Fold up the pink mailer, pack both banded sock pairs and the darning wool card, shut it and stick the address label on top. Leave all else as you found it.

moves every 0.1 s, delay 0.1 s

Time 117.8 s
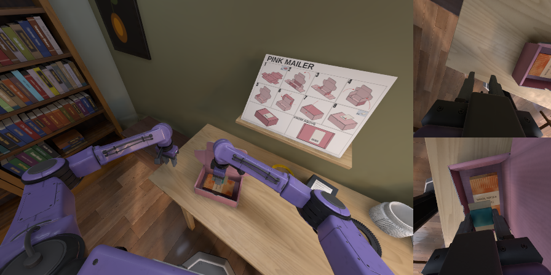C544 R515659338500600500533500594046e581607285 L453655357500600500594500467035e391590301

R503534508e492514495
R505546511e488519493
R505547511e487518493
R504540509e489514495
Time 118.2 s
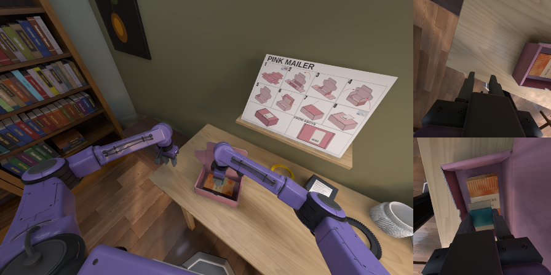C544 R516667340500600499533501594046e579610284 L453655357500600500594500467035e392590301

R502531505e492510496
R501522502e495508497
R500515500
hold
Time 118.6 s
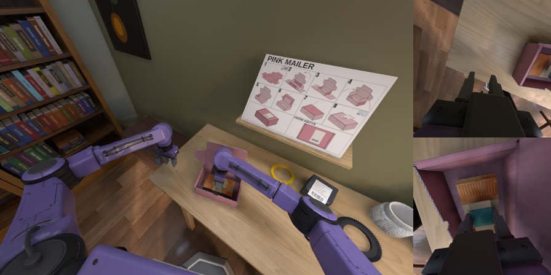C544 R517678342500600500533500594046e576613283 L453655357500600500594500467035e392590301

R501504500500500500519
hold
hold
hold
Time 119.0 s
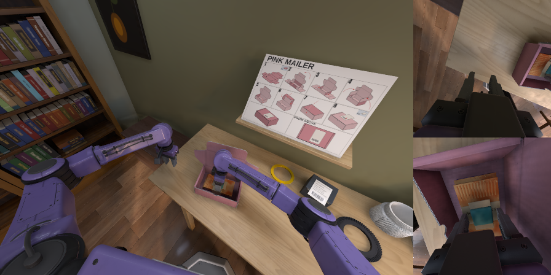C544 R517680342500600500533500594065e575614282 L453655357500600500594500467035e392590301

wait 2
R500489499 L512488496502517495500
R500476499 L524477494505534490500
R498461496e510488504 L534469494507548486500e495498496
R497451492501500500500e513485505 L537469497508553484500e499501498
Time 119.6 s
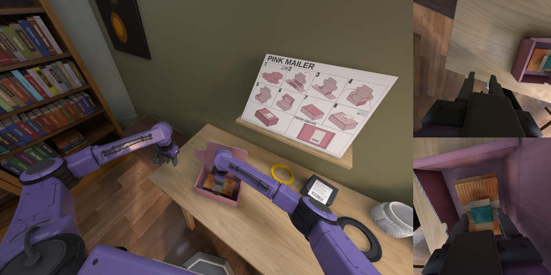C544 R517678342500600500533500594065e576613283 L456652356504600501589497454035e391590300

R497443490505500498500e516482505 L536474505508555484500e505506503
R497438491509500496500e517477507 L535479515508555483500e513509510
R497435492512500495500e516473508 L533485526507556483500e523512516
R498433493513500495497e514469509 L531489534508556483500e532514522
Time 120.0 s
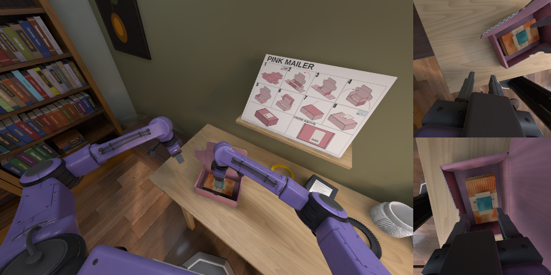C544 R516661340501600505533495594065e581608285 L467644358523597502546491412035e392591301

R498432493514500495500e511466510 L530491539508556483500e542515526
R499432495514500495500e508463511 L528494538508553484500e548513527
R501434501515500494500e506462510 L521496528506538488500
R504436510515500494500e501462510 L512498515504522493500
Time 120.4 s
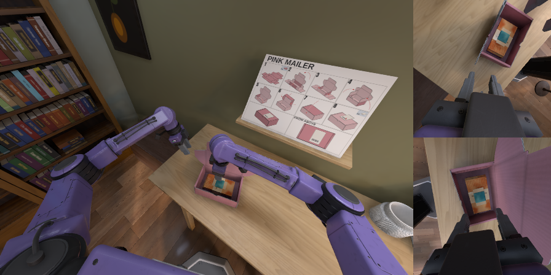C544 R515640337506598520532479592062e585598287 L477640369538592490485495401035e404595309

R508439521515500494500e500465508
R509444528514500495500e497470507
R508460523510500496497e499479504
R505478514505500498497e499490502
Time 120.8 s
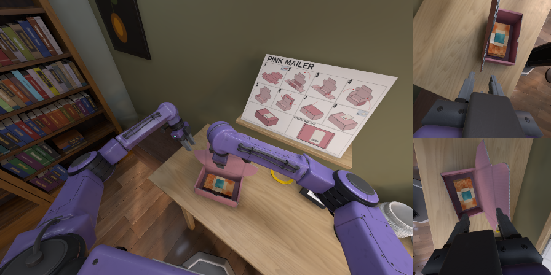C544 R517620342512593536530462588062e586587290 L480640373541590485466500406035e410596312

R503492506
hold
hold
hold
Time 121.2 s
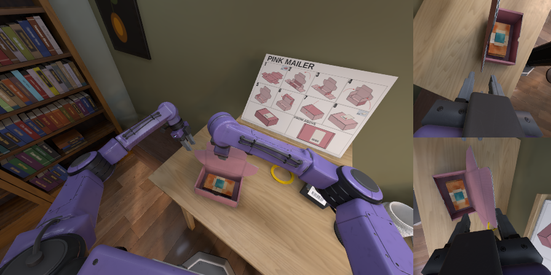C544 R518614346513591540530458586059e586584291 L480640373541590485466500406035e409596312

hold
hold
L504511500
L508521500500501500500
L511527498
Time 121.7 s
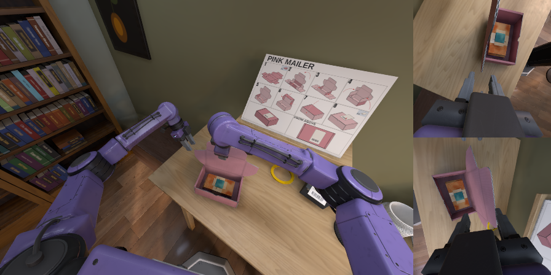C544 R518614346514591540530458586059e586584291 L480640373541590485467500406035e410596312

L511526497
L508519497
L505512498500500500475
hold
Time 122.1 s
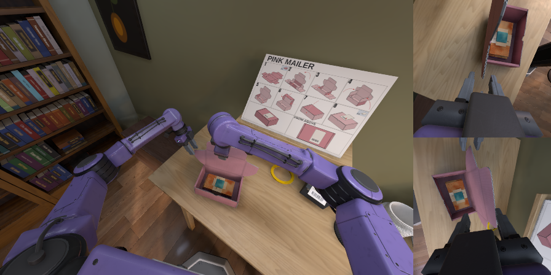C544 R518614346514591540530458586059e586584291 L483648372541590485466500406035e412599312

hold
hold
L500500500500500500490
hold
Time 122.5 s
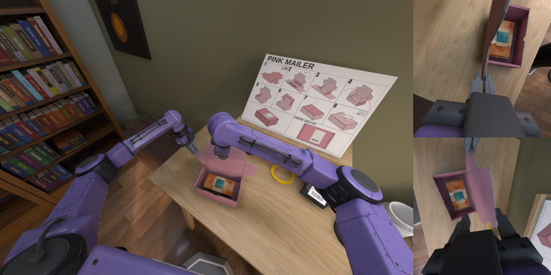C544 R519614346514591540530458586059e586584291 L484650372541590485466500406010e413600312

L500500499501500500500
L499501495506500498500
L497501490512500496500e473509482
L494503484519499493500e459511471
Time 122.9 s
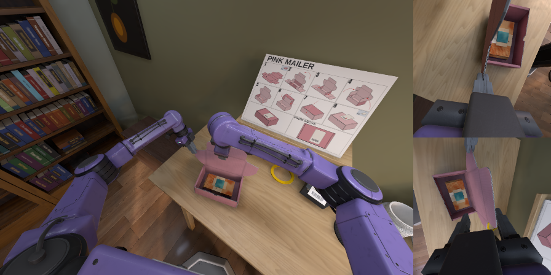C544 R518614346513591540530458586059e586584291 L484650372542590486466501406002e411600311

L492504480524499491500
L492506479526499490500e448499460
L493507480526500491500
L495505485518500494500
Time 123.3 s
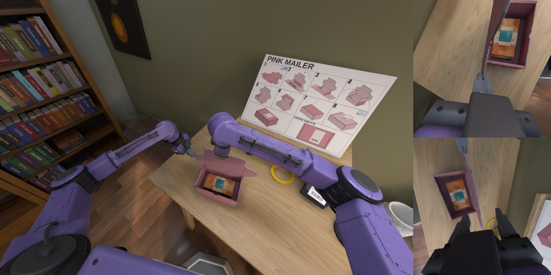C544 R518614346513591540530458586059e586584291 L482651367549587508469526409002e397603301

L498503491510501497500
hold
hold
hold
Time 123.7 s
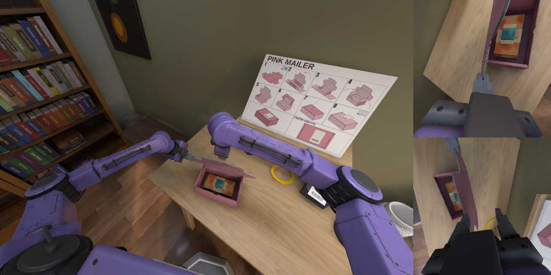C544 R519614346514591540530458586059e586584291 L481652363554582521471542414002e390601295

hold
hold
hold
R502512508500501500500
R503523514499502500500
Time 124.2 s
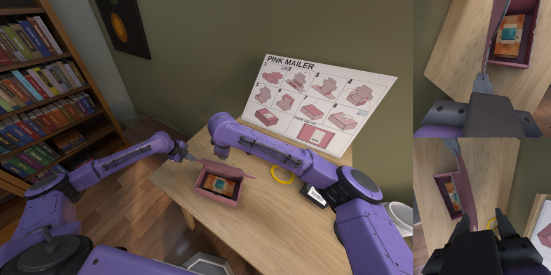C544 R519614346514591540530458586059e586584291 L481652363554581521470542414002e390601295

R503528514e496519498
R501525508e497516498
R498520496e500514497
R496516487e502510497
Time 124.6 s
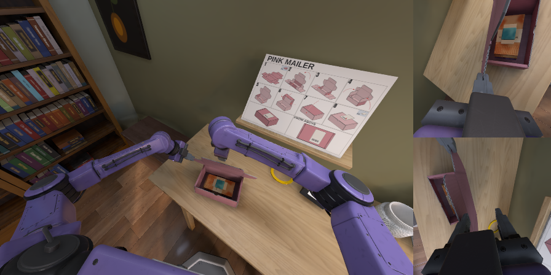C544 R519623350514591538531459586059e584588290 L481652363554582521470542414002e390601294

R494516481
R493518481
R493523483
R495528485e500515496 L500500500
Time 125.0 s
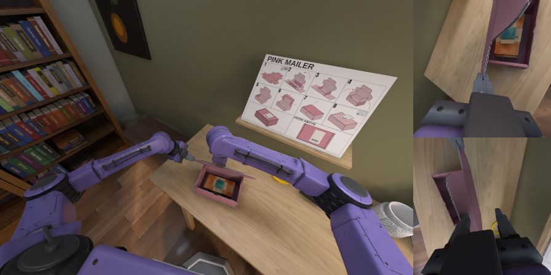C544 R517627345514591539531458585058e585591290 L481652363554581522470543415002e390601295

R497533490e499519495
R499535495e500520494
R500536498e499519494
R501536500e499520493
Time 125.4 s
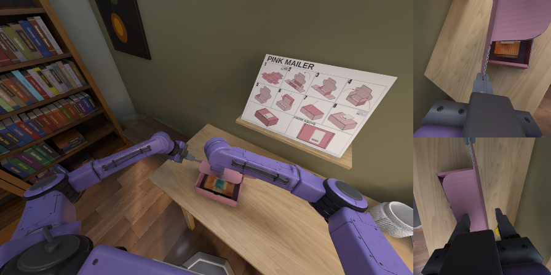C544 R516637341514591538531459586059e585596288 L481652363554581522470542414002e389601294

R502533504
R504531508500500500493
R505527512
R507522516500500500488
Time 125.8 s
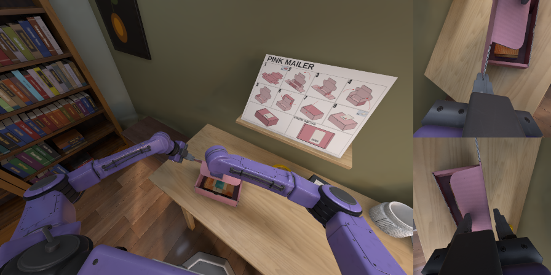C544 R516646342514591538531459586051e585601287 L481652363554581522470542415002e390601294

R507517517
R507515517500500500485e498506498
R506516516e497507498
R506518514499501500490
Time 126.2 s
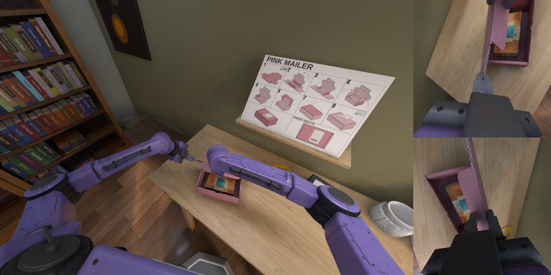C544 R518649348514591540531458585027e585602288 L481652364553581523471544415002e390601296

R505514511499501500490
R503507505500500500491
R501503501500500501483
hold
